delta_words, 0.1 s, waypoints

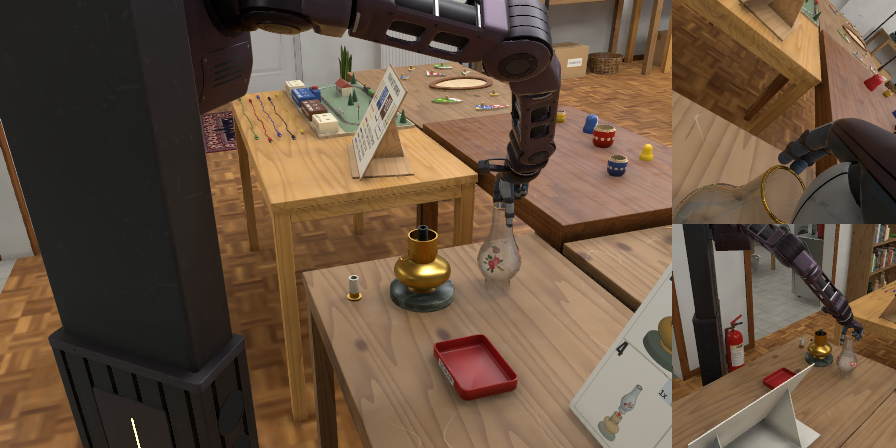R 307 512 1069, 0 100 0, 4 0 100, 71, tips 12 -2 105, 20 81 106, 6 81 106, -9 34 53, -18 32 48. Base. Camera 684, -2 44 90, 100 5 0

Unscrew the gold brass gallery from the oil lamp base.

R up 11 close 1t500500500i500500500m500500500r500500502l500500501
